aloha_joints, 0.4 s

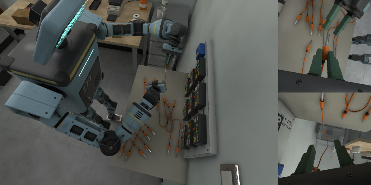R joints 65 14 -62 91 72 -52 132, 477 124 157, 15 82 -55, -91 -10 -40, 42. L joints 74 41 -44 83 99 -101 -41, 498 222 229, -11 -55 -83, -98 -9 19, 12. Torso joints 511. Base. Camera 449 -366 896, -10 46 -88, 98 22 0
[1.300, 0.711, -0.773, 1.453, 1.729, -1.756, -0.722, 0.11, 1.138, 0.239, -1.083, 1.588, 1.262, -0.909, 2.310, 0.38, 0.511, 0.000, 0.000, 0.000]

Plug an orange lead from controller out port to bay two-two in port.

[1.403, 0.752, -0.743, 1.540, 1.776, -1.728, -0.309, 0.00, 1.139, 0.240, -1.083, 1.590, 1.261, -0.910, 2.311, 0.38, 0.511, 0.000, 0.000, 0.000]
